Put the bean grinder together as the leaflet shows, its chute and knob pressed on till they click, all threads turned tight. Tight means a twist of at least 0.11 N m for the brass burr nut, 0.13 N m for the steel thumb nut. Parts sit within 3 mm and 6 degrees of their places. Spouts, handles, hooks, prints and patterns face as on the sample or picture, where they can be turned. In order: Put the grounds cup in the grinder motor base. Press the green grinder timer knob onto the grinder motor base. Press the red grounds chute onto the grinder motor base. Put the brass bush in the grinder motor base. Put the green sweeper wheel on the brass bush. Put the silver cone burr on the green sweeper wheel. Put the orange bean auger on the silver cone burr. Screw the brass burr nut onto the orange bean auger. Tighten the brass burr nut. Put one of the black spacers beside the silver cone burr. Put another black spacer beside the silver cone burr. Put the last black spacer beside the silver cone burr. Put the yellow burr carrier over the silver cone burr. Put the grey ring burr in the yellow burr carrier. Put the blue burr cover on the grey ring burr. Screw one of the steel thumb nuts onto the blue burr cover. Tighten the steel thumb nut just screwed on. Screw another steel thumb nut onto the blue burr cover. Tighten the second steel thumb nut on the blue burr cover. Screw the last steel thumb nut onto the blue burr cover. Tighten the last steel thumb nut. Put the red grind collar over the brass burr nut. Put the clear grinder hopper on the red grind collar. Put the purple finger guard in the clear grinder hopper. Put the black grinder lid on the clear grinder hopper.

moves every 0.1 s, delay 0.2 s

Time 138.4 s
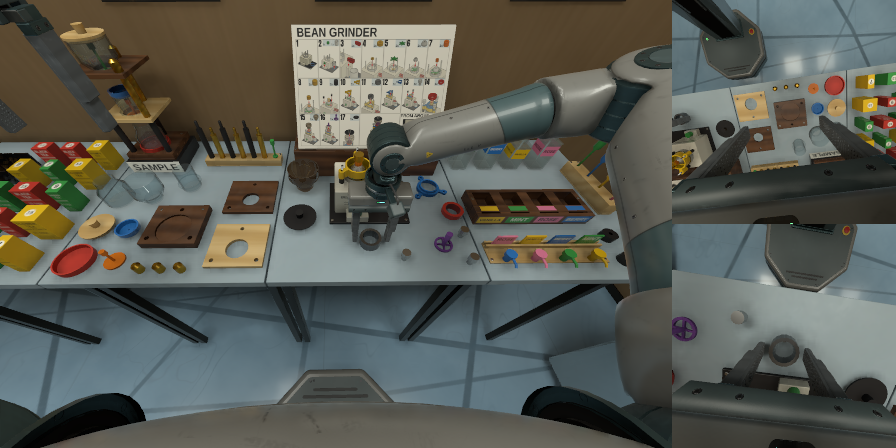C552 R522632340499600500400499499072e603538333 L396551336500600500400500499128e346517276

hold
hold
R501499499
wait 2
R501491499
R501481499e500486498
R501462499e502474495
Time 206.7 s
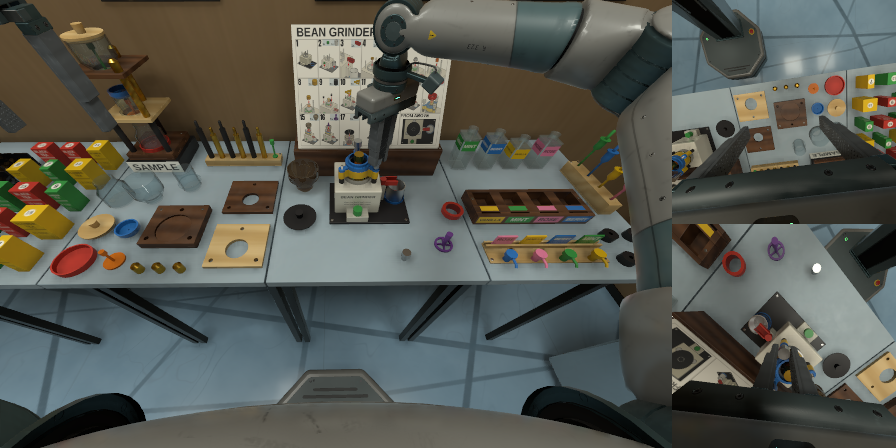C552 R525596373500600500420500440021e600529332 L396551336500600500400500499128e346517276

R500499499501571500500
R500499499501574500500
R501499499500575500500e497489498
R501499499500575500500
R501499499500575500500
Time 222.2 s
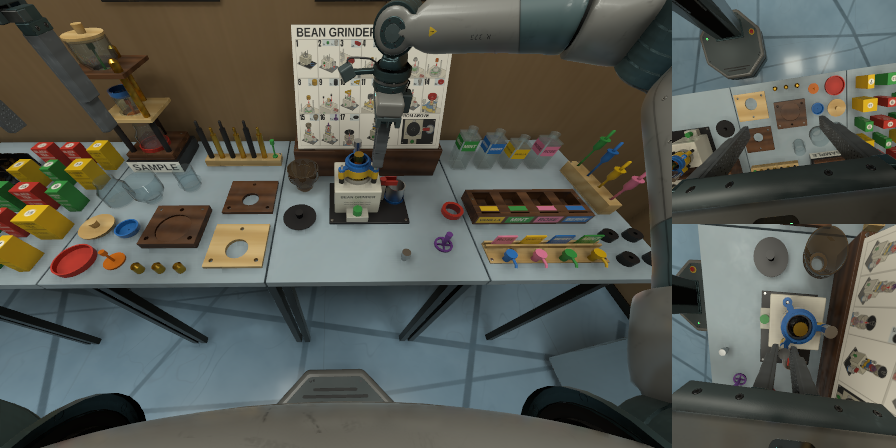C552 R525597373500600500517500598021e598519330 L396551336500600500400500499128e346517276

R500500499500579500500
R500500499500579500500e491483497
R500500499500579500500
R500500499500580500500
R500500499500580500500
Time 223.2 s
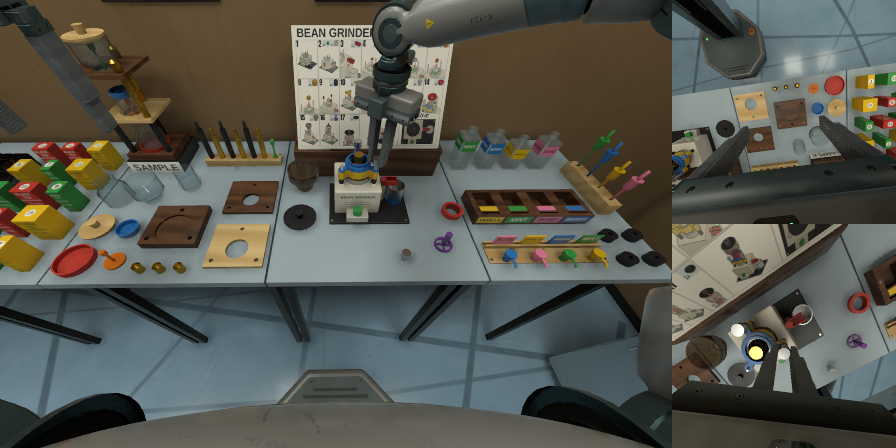C552 R525597374500600500561500421021e591503326 L396551336500600500400500499128e346517276

R500500499500567500500e483480494
R500499499500553500500
R500499499500533500500
R500499498500518500500
hold
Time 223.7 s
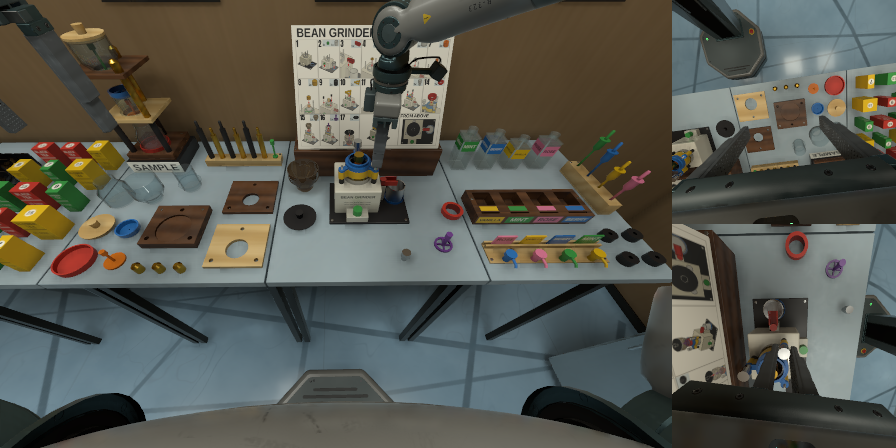C552 R525597374500600500473500404021e586496324 L396551336500600500400500499128e346517276

hold
hold
hold
R500499499500499500510
R500499499500499500507
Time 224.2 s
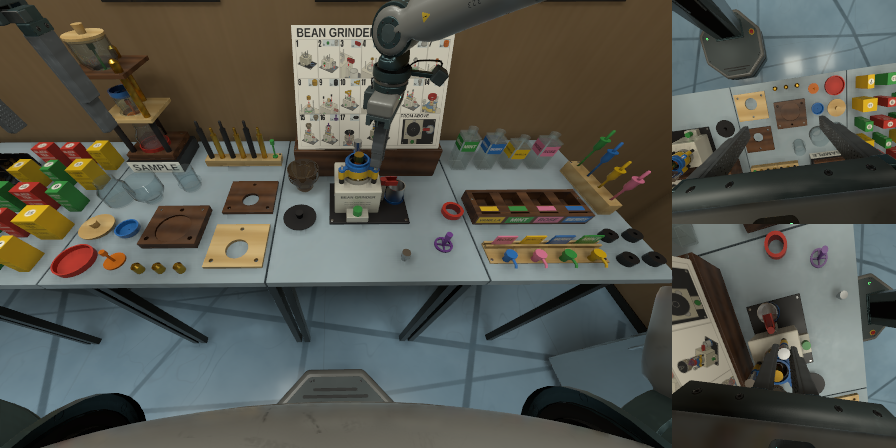C552 R525597373500600500462500407021e585495323 L396551336500600500400500499128e346517276

R501499499
hold
R502500499500491500500
R502500499500474500500
R501499499500456500500
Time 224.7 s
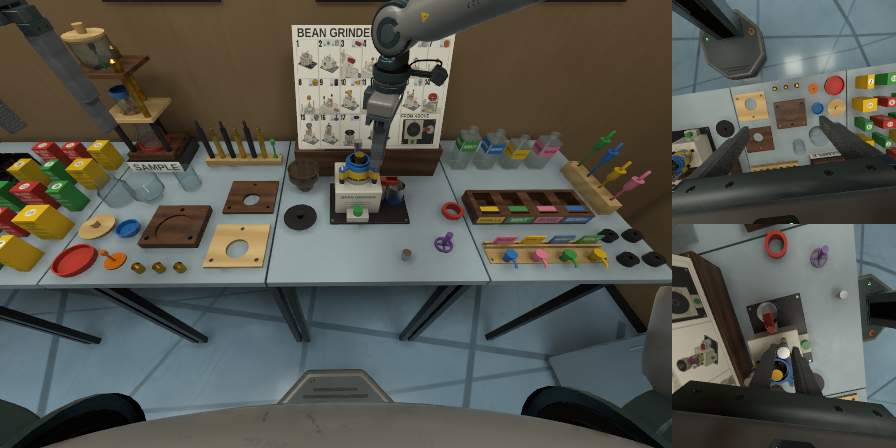C552 R525597373500600500463500407028e585495323 L396551336500600500400500499128e346517276

R501499499500441500500
R501499499500433500500
R501499499500429500500
R501500499500427500500
R502500499500427501500e511522507
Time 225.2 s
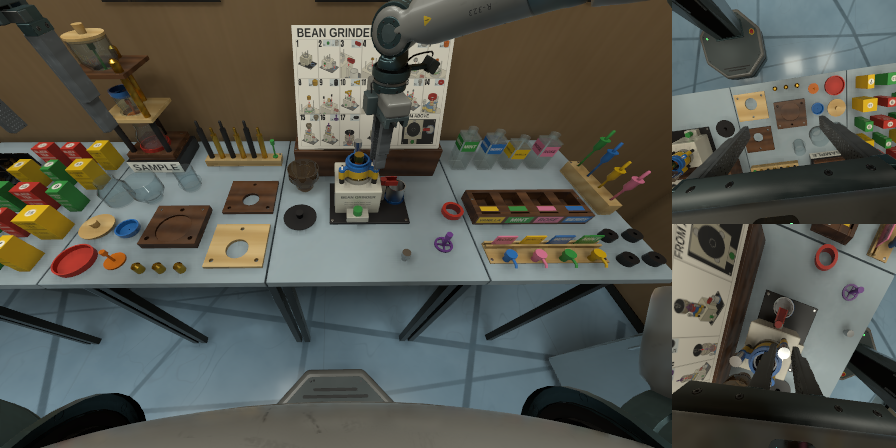C552 R525597373500600500539499408028e590502326 L396551336500600500400500499128e346517276

R501500499500427501500
R502499499500427500500
R501499499501427500500
R501499499500426500500e506518505
R501499499500426500500
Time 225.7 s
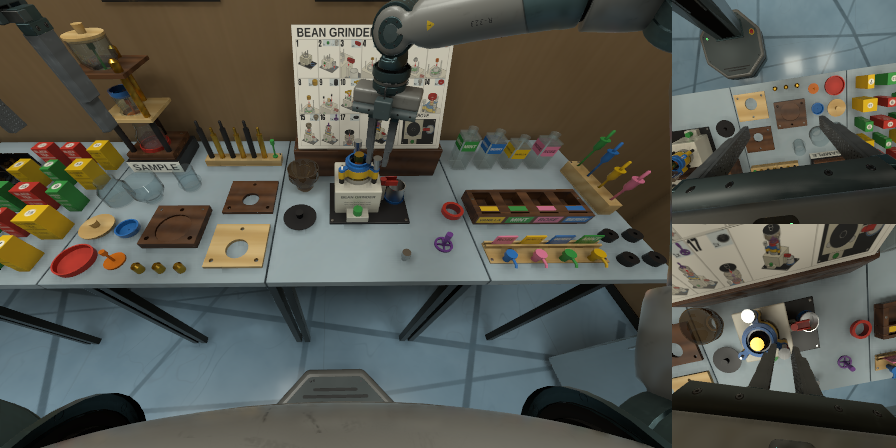C552 R525597373500600500599500485028e595510328 L396551336500600500400500499128e346517276

R501499499500426500500
R501499499500427500500
R501500499500427500500e503516505
R501500499500427500500
R501499499500427500500
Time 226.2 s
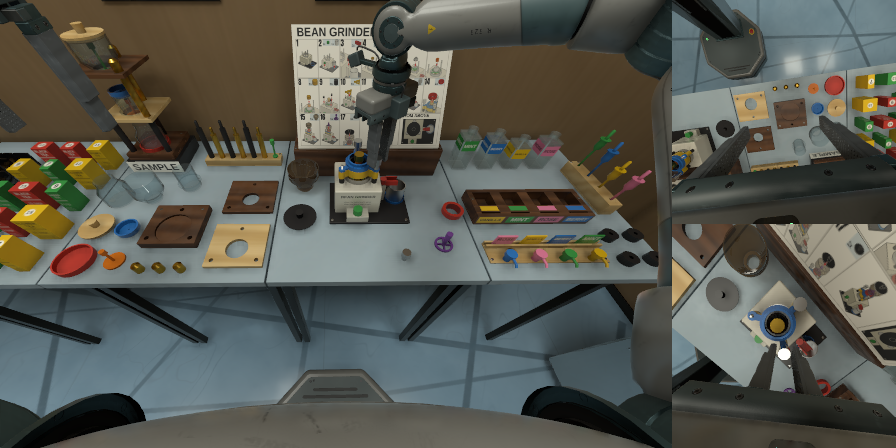C552 R525597373500600500572500570028e597515329 L396551336500600500400500499128e346516276

R501499498500432500500
R501499499500444500500
R501499499499460500482e500507502
R501499499500477500500
hold
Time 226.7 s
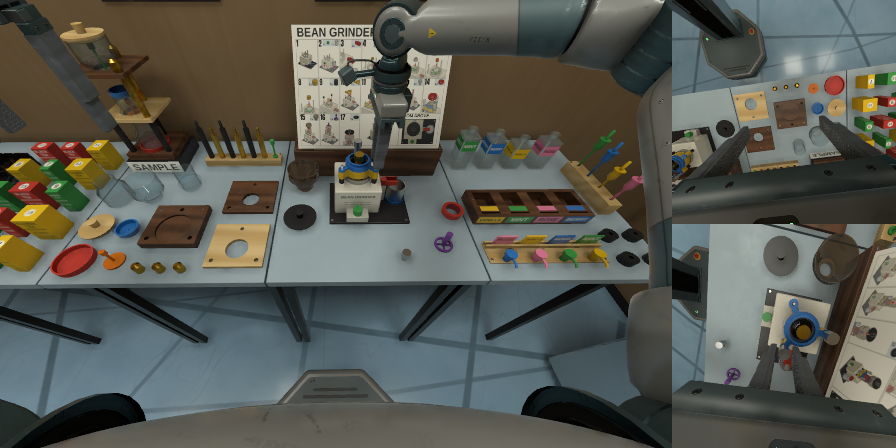C552 R525597373500600500488500599028e598521331 L396551336500600500400500499128e346517276

hold
R501499499500508500500
R501499499500527500500
R501499499500547500500
R501499499500563500500e496490498
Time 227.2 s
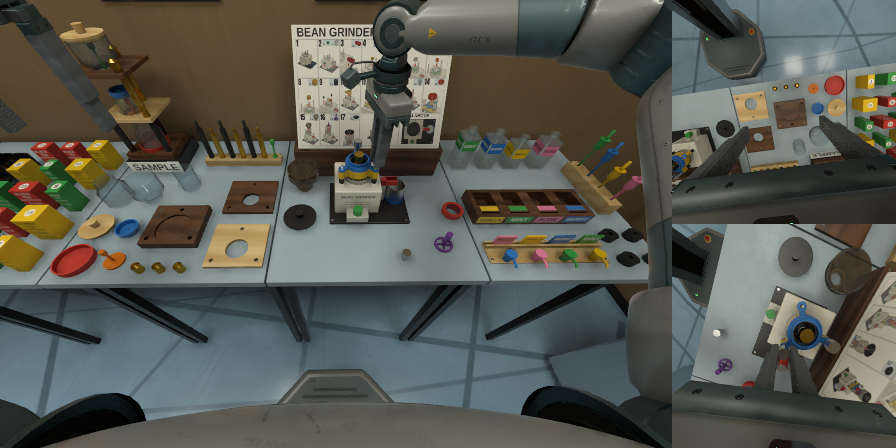C552 R525597373500600500483500599020e598521331 L396551336500600500400500499128e346517276

R501499499500571500500
R501500498500576500500
R501499498500577500500e494485497
R501499498500578500500
R501499498500578500500
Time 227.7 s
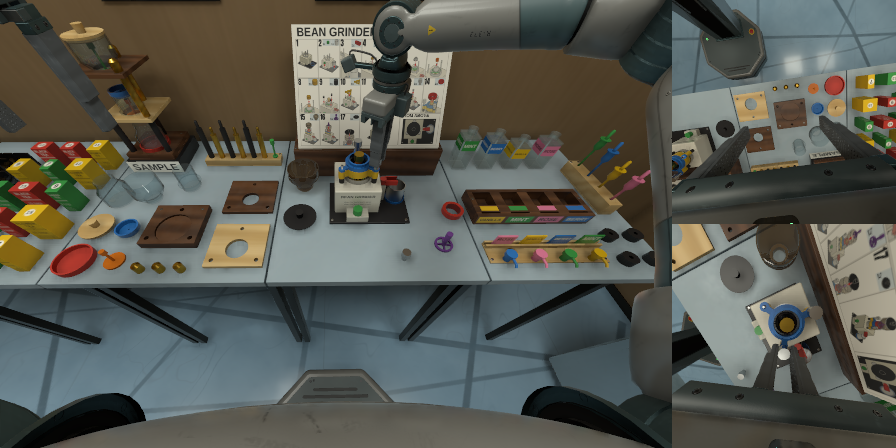C552 R525597374500600500570500571020e597516330 L396551336500600500400500499128e346517276

R501499498500578500500e492483496
R501499498500578500500
R500499498500578500500
R500499498500578500500
R500499498501578500500e487480495
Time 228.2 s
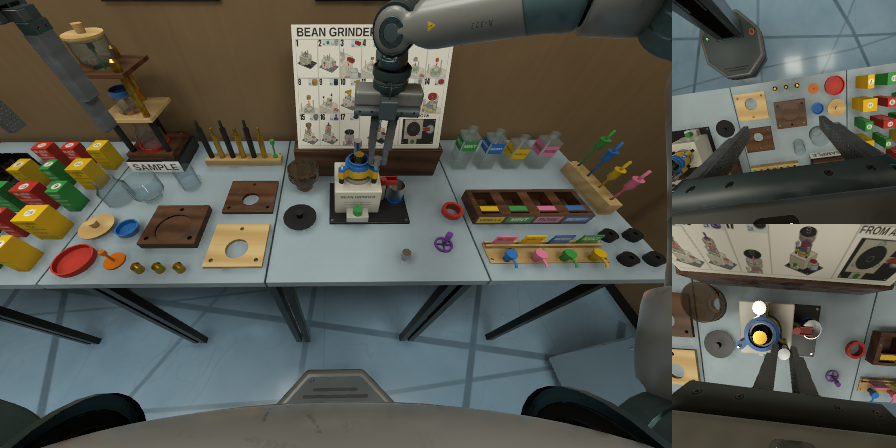C552 R525597374500600500596500471020e594509328 L396551336500600500400500499128e346517276

R500499498501579500500
R500499498500579500500
R500499498500574500500
R501499499500561500500
R502499499500544500500
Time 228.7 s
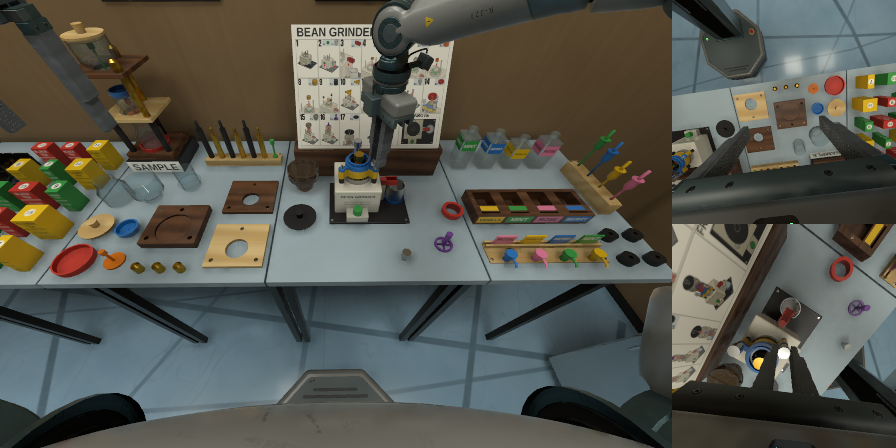C552 R525597373500600500531500405021e591502326 L396551336500600500400500499128e346517276

R502499499500526500500
R502499498
hold
hold
hold
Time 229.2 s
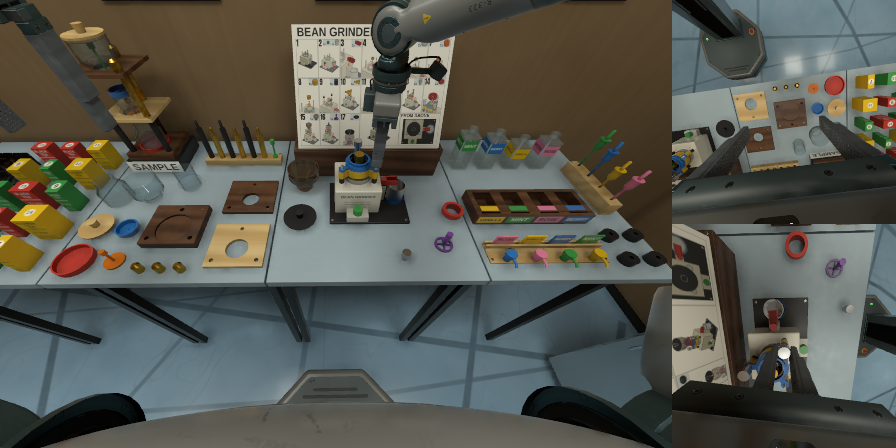C552 R525597373500600500483500401020e588498324 L396551336500600500400500499128e346516276

R502499498500508500500
R502499498500514500500
R501499498500517500500
R501499498500515500500
R501499498500511500500
hold
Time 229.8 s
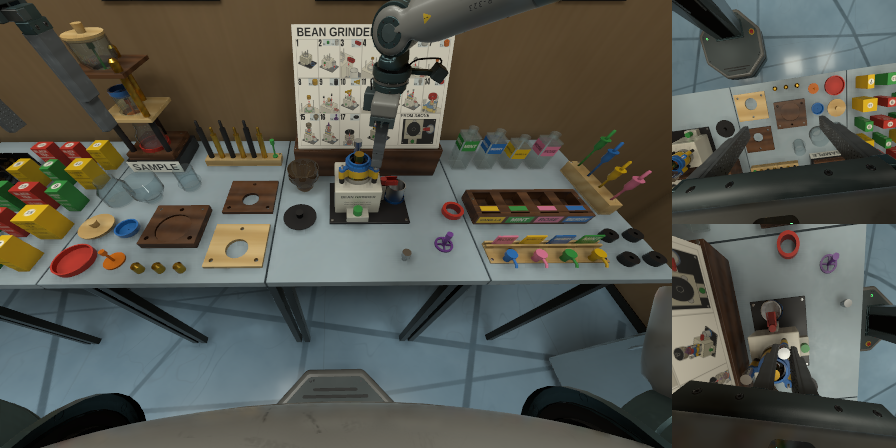C552 R525597373500600500473500404021e587497324 L396551336500600500400500499128e346516276

hold
hold
hold
R501499498500500500510
R501499498500500500508
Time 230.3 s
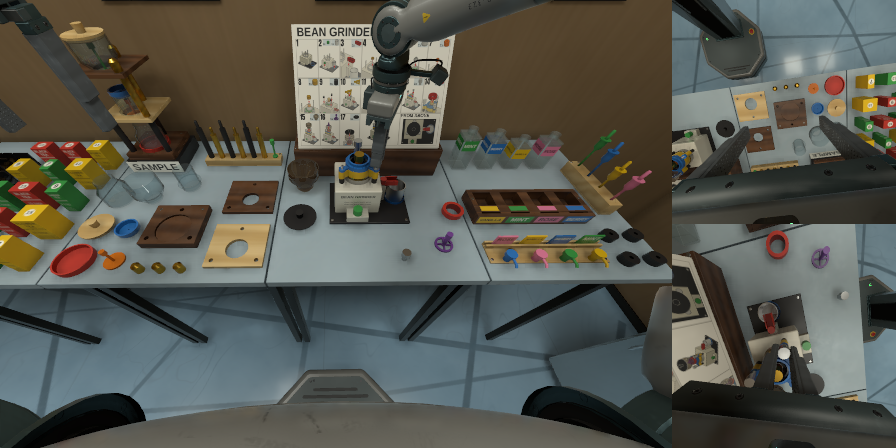C552 R525597373500600500464500407020e586496323 L396551336500600500400500499128e346516276

hold
hold
R501495499
R501488499
R502478496500499500500
R505468490500498500500
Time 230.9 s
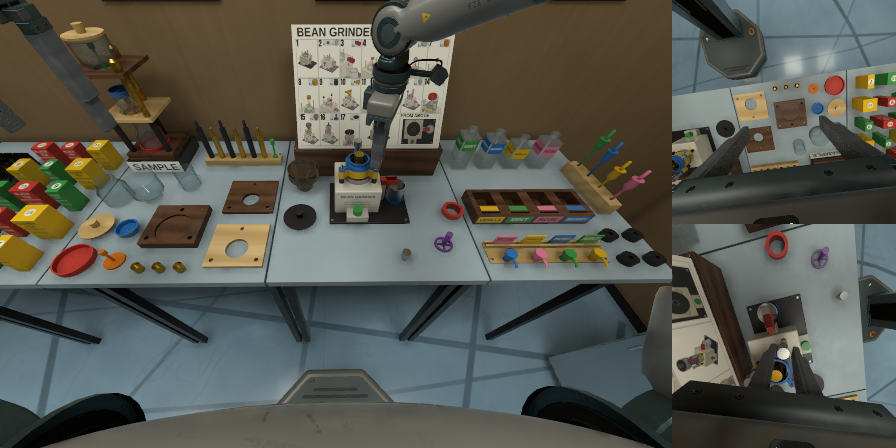C552 R525596373500600500464500407028e586495323 L396551336500600500400500499128e346516276

R507469483500489500500e511485487
R510480477500475500500e518492489
R511495473500458500500e524503494
R513510469500446500500e529514498
R514518467499438500509e531521500
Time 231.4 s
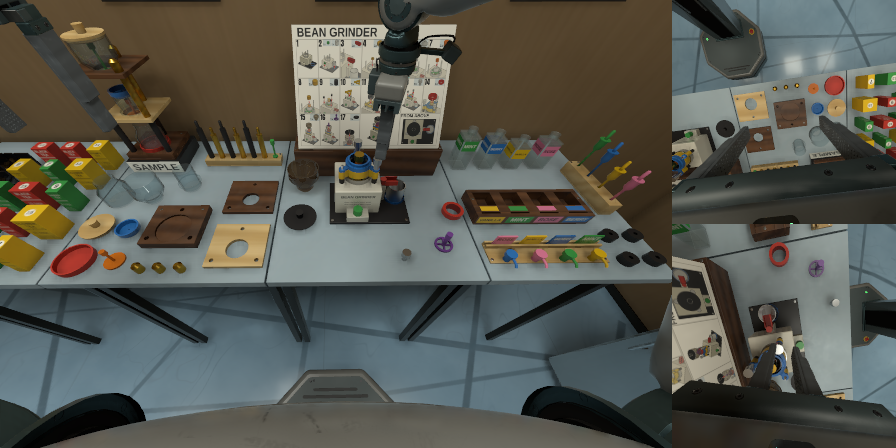C552 R526587369500600500474500404028e590491319 L396551336500600500400500499128e346517276

R514523466499434500500e531524501
R514523467499433500500
R513524467500432500500
R513524468500432500500
R513524468500432500500e524526501
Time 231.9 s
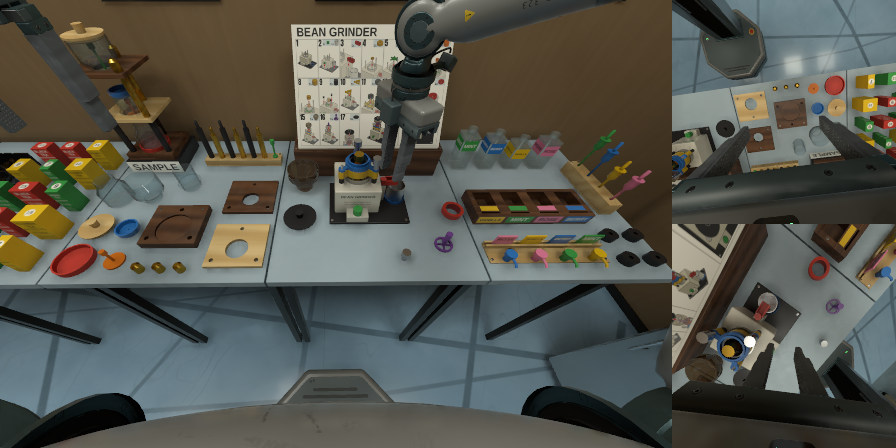C552 R532594356500600500561500421037e604500318 L396551336500600500400500499128e346517276

R513523468500433500500e523524500
R513524467499433500500e521524500
R513525466499433500500e521523499
R514527466499432500500e520525499
R514529465500436500500e519525499
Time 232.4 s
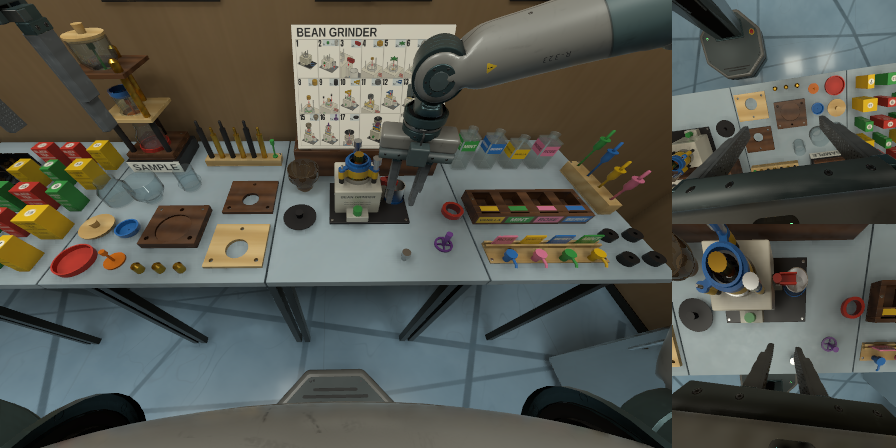C552 R537604343500600500600500503037e614509318 L396551336500600500400500499128e346517276

R514532465500443500500e517526500
R513532469500457500500e513524501
R509529478500474500500
R506522486
R503513493
